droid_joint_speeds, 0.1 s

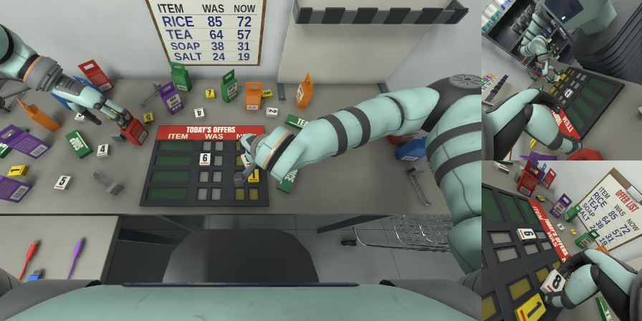R joints 81 42 -83 134 67 -102 124, 374 -20 61, 0 0 -100, 93 36 0, 32, tips 14 14 105, 18 59 105, 4 60 105. L joints 78 95 -74 105 161 -80 -58, 418 311 158, 0 -3 -100, 11 99 -3, 56, tips 12 -5 105, 18 -73 105, 4 -74 105. Torso joints 222. Base. Head 0 54. Camera 141 2 504, 45 0 -89, 0 -100 0

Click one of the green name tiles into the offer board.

[0.30, -0.78, -0.09, -0.35, 0.75, -0.87, 1.34, 0.78, 0.000, 0.000, 0.000, 0.000, 0.000, 0.000, 0.000, 0.000, 0.000, -0.48, 0.33, -0.08, -0.46, -0.02, 0.60, -0.20, 0.30, 0.000, 0.000, 0.000, 0.000, 0.000, 0.000, 0.000, 0.000, 0.000, 0.000, 0.000, 0.000, 0.00, 0.00, 0.00]
